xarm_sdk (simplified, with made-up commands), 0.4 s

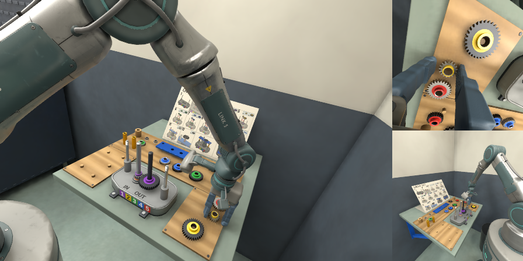R 301 -475 13, 3 10 -99, 27 96 10, 45. Base. Camera -104 -390 503, 89 0 -45, 8 -98 16
arm.set_servo_cartesian([301.3, -475.1, 13.2, 174.1, 0.1, 164.2])
arm.set_gripper_position(427)
base.move(0.0, 0.0, 0.0)

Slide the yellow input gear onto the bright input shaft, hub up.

arm.set_servo_cartesian([300.4, -476.6, 12.8, 174.1, 0.1, 164.2])
arm.set_gripper_position(199)
